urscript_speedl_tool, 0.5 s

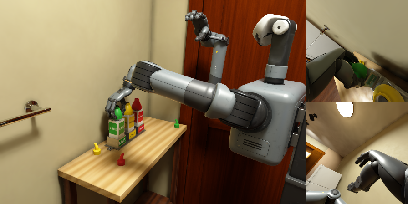R 176 -51 927, -48 32 -82, -27 -94 -21, 68, tips 17 4 124, 27 89 125, 6 89 125, -16 89 121. L -163 355 974, 0 100 0, 75 0 66, 49, tips 17 -13 124, 26 -79 125, 6 -79 125, -15 -72 121. Base. Camera 521, 1 28 96, 100 -4 0

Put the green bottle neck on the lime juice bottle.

speedl(in_tool([0.000, 0.000, 0.000, 0.00, 0.00, 0.00]), a=5) # right
rq_move(72) # right
set_thumb([0.000, 0.000, 0.000]) # right
set_index([0.000, 0.000, 0.000]) # right
set_middle([0.000, 0.000, 0.000]) # right
set_ring([0.000, 0.000, 0.000]) # right
speedl(in_tool([0.001, 0.000, 0.008, 0.00, 0.00, 0.03]), a=5) # left
rq_move(164) # left
set_thumb([0.000, 0.000, 0.000]) # left
set_index([0.000, 0.000, 0.000]) # left
set_middle([0.000, 0.000, 0.000]) # left
set_ring([0.000, 0.000, 0.000]) # left
set_base([0.000, 0.000, 0.000])
